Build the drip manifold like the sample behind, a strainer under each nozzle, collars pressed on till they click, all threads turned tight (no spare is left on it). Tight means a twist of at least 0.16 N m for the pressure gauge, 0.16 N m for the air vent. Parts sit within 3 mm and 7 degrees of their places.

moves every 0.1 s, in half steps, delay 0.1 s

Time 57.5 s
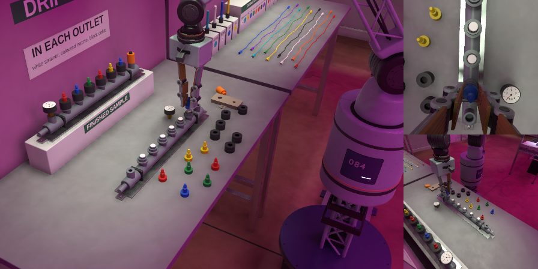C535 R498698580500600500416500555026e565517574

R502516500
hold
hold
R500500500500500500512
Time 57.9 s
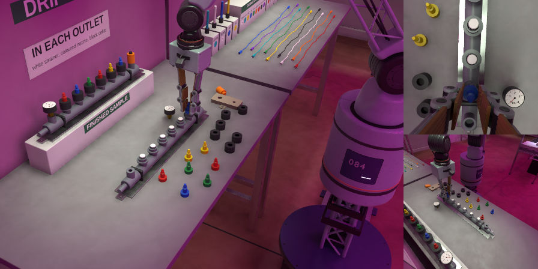C535 R498700580500600500416500555026e564518575

hold
hold
hold
hold
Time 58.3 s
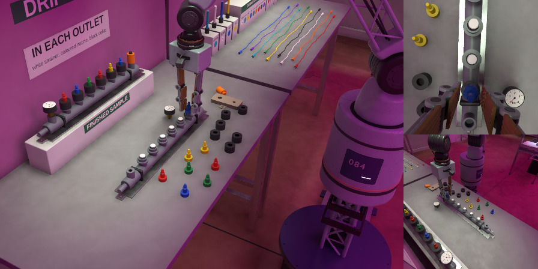C535 R498700580500600500416500555038e564518575

hold
R500476500
R502450496500500500503
R509428483
R514428465
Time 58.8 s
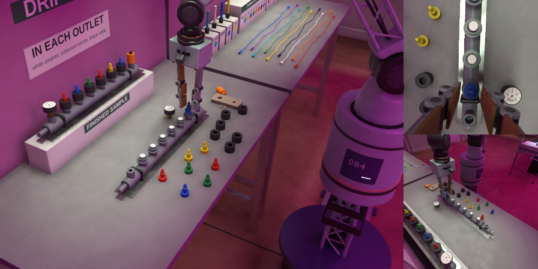C535 R498693579500600500416500555038e571513573

R524462440
R533508422
R535540416
R535548418
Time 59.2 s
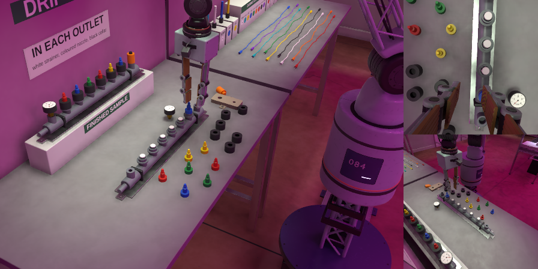C535 R504688566499600501416499555041e575510564

R533554420
R531556424
R526550440
R516540461
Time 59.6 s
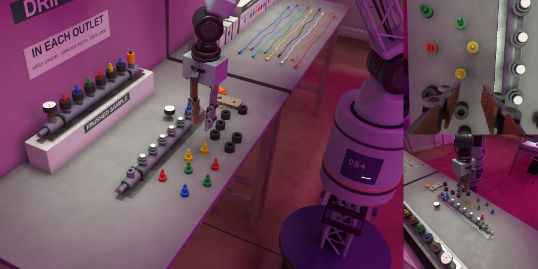C535 R510698550500600501416499555041e572513556

R509522483
R504508496
hold
hold
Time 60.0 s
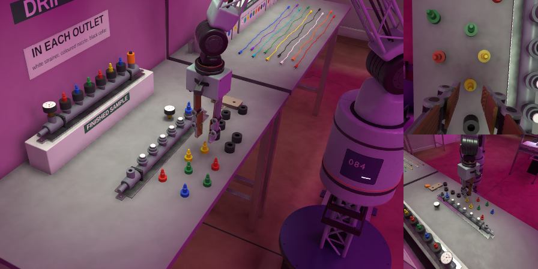C535 R513704545500600500416500555041e569515553

R498528498
R498556498
R498568498
R502558500
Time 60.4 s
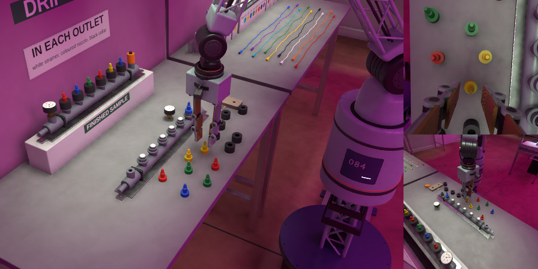C535 R512710545500600500416500555041e564519552

R500534500
hold
hold
R500498500500500500483
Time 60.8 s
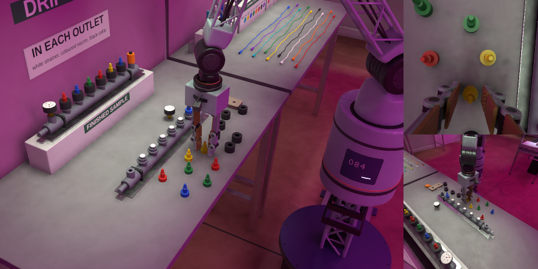C535 R512718545500600500416500555041e557524551

R500502500
hold
hold
R500500500500500500497
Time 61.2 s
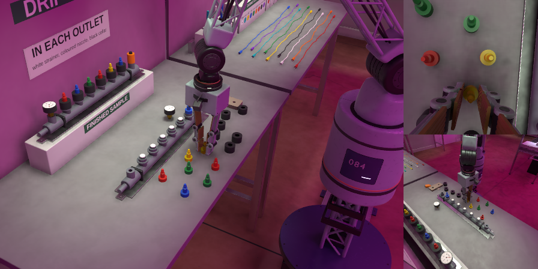C535 R512718545500600500416500555026e557524551

hold
R500500500500500500497
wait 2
R498478504
R492454508
R479434521
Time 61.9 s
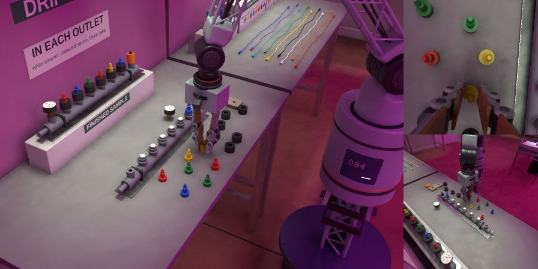C535 R512713546500600500416500555026e561521552

R462430534
R453436549
R445444555
R440456560
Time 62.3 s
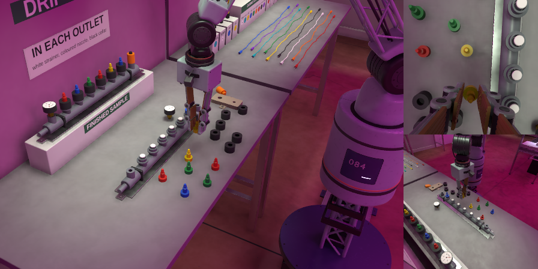C535 R502699556500600499416501555026e567516560

R441462560
R451480549
R464498534
R481504517
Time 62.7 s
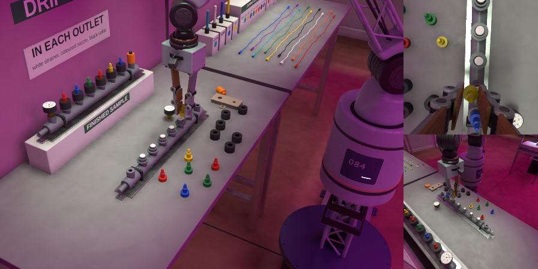C535 R491694566501600499416502555026e565517567

hold
hold
hold
R500518500502500502500
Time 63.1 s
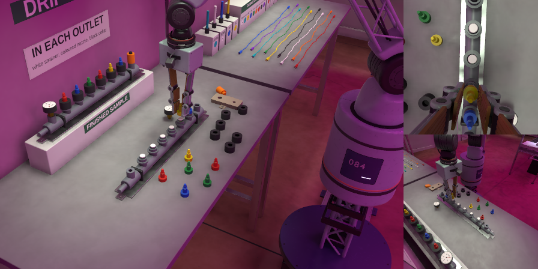C535 R491694567501600500416501555026e565517566

R498532500
R498534500
R500522500
R500510500
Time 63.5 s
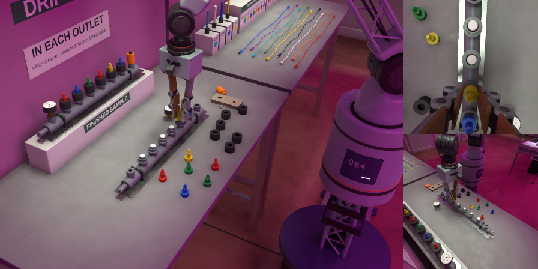C535 R491700567500600500416500555026e561520566

R500504500
hold
hold
R500502500498500500512
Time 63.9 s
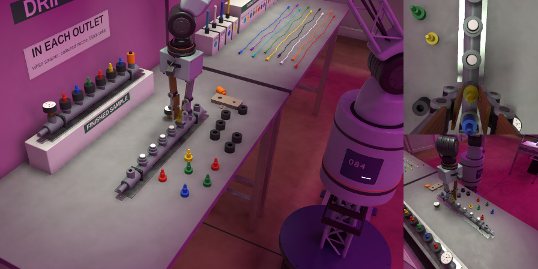C535 R491700567500600500416500555026e561521566

hold
hold
hold
hold
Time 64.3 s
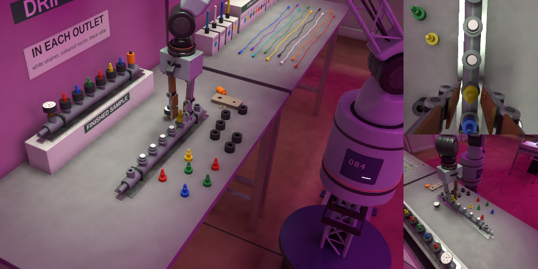C535 R491701567500600500416500555038e561521567

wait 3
R500472500
R502444498500500500503
R513422485
R524424466
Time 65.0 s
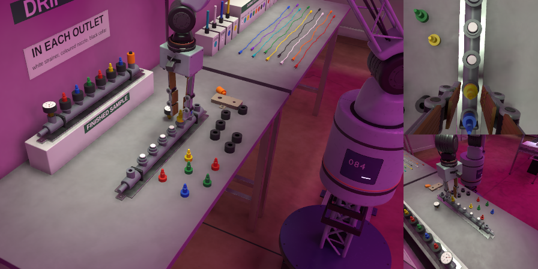C535 R491692566499600500416500555038e568515566

R541456443
R552496427
R555528419
R559538418500500498500
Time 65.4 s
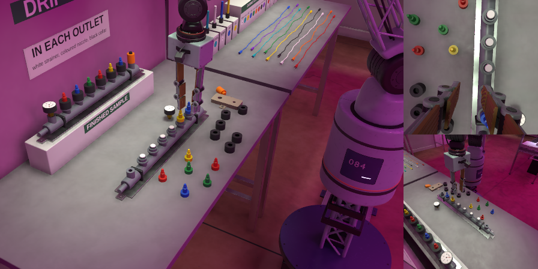C535 R500686553499600500416499555041e576510557

R557544420
R557544420
R555544423
R554546425
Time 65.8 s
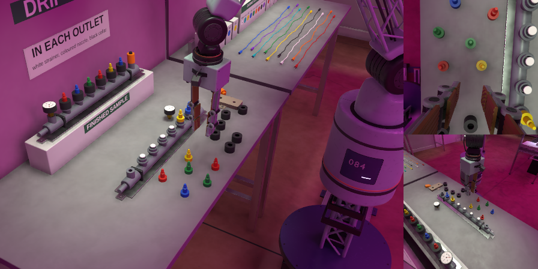C535 R513695535499600501416498555041e576511546

R543544441
R528536460
R515520481
hold
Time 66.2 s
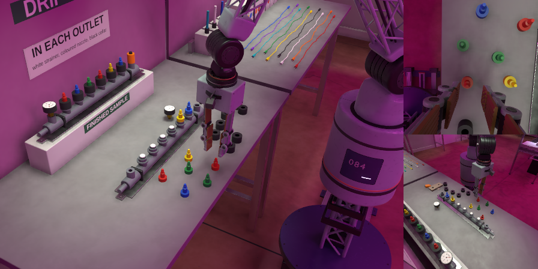C535 R521704524499600501416498555041e574514539

hold
R498502500
hold
hold
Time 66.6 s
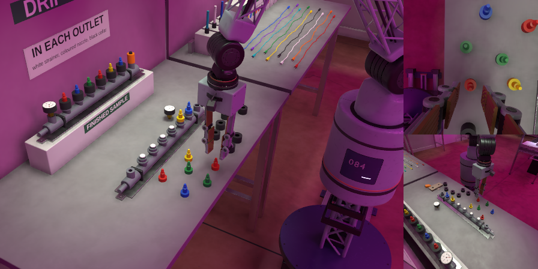C535 R521704524500600500416500555041e573514539

R500528500
R500556500
R500568500
R502554500
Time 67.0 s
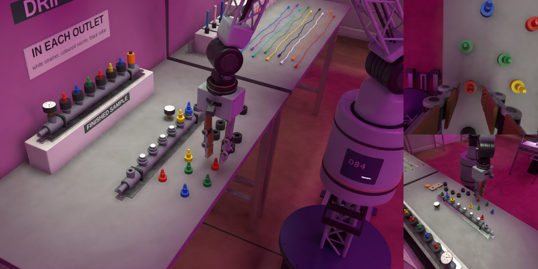C535 R521712524500600500416500555041e565520537

R500532500
hold
hold
R500500500500500500482
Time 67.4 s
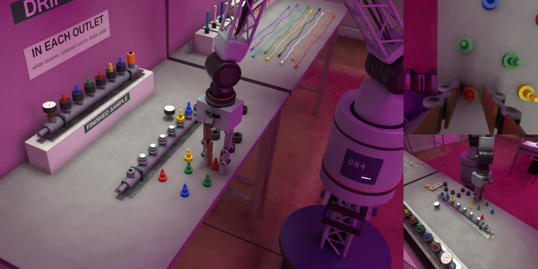C535 R521718524500600500416500555041e562523536

hold
hold
hold
hold
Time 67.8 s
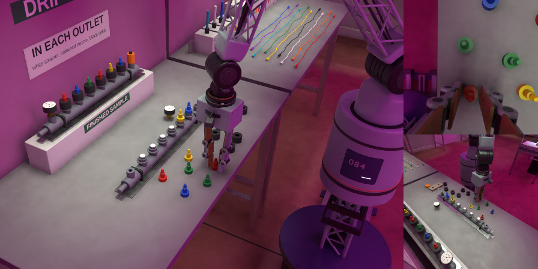C535 R521718524500600500416500555026e562523536

hold
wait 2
R489482509
R475464520
R456452537
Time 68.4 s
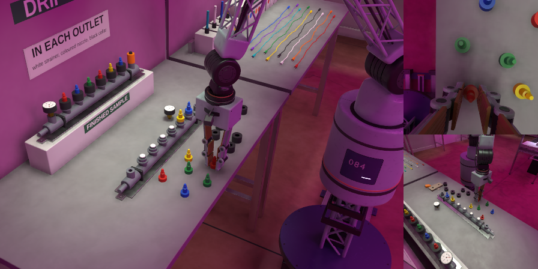C535 R519714526500600500416500555026e564521538

R439452548
R433452554
R431454554
R429456556
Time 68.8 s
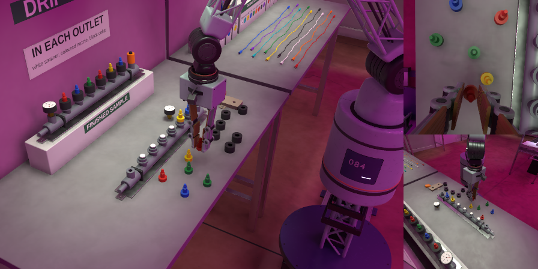C535 R505703537501600499416501555026e565518549

R429458556
R429460556
R431464554
R445482543
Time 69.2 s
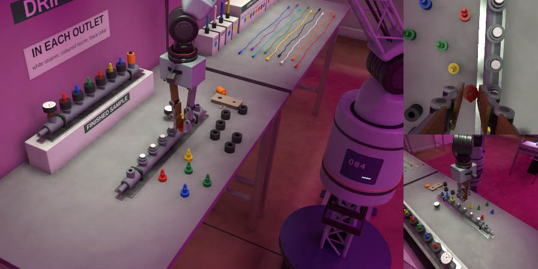C535 R489694549501600499416502555026e564519557

R462498530
R481506515
R494502504
hold
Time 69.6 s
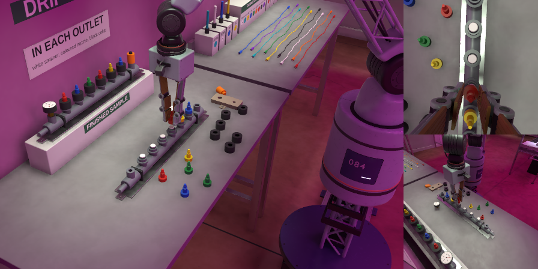C535 R484694554500600500416500555026e561520559

hold
hold
hold
R500518500
R500534500
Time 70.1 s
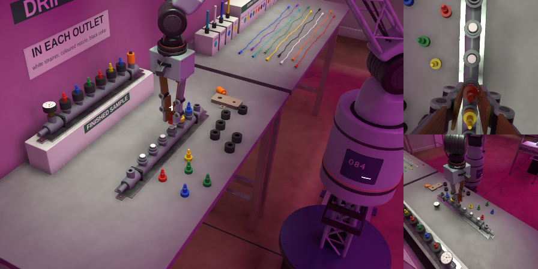C535 R484694554500600500416500555026e560521559

R498534500
R500522500
R502510500
hold
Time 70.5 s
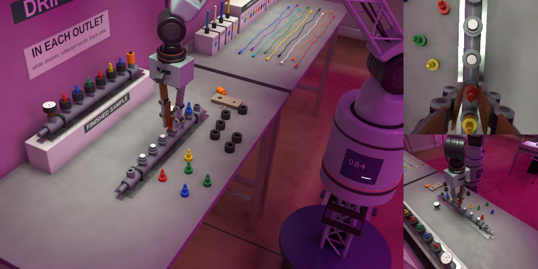C535 R484700554500600500416500555026e557523559

hold
hold
R500500500500502500512
hold
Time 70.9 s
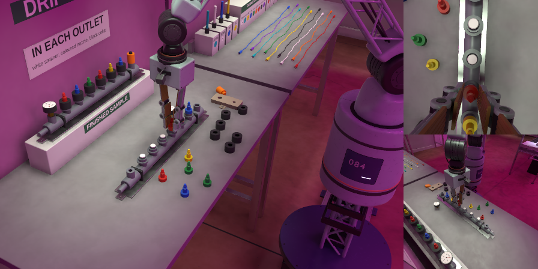C535 R484701554500600500417500555026e557523559

hold
hold
hold
hold
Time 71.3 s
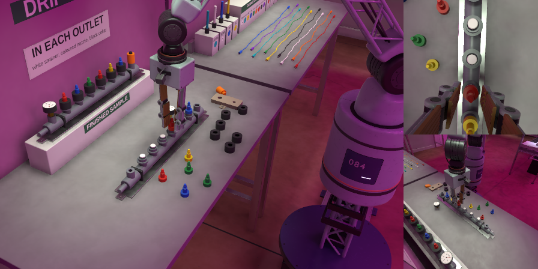C535 R484701554500600500417500556038e557523559

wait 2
R500476500
R500448496500500500503
R507426484
R516428465
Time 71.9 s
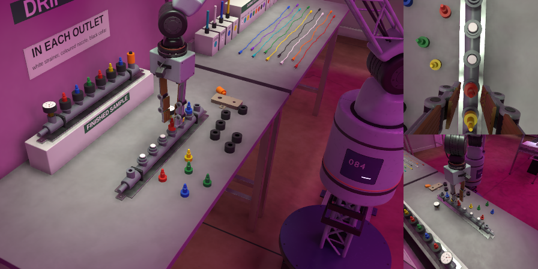C535 R485691552499600500417500556041e564518558

R526462440
R535506420
R537540414
R535550418
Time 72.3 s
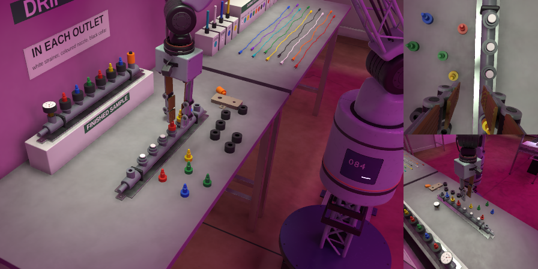C535 R491689536499600501417499556041e568516549

R535554422
R533556424
R526550440
R516540461
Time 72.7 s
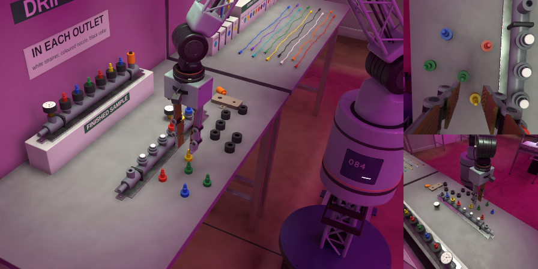C535 R498701521500600502417499556041e565520538

R509522481
hold
hold
hold
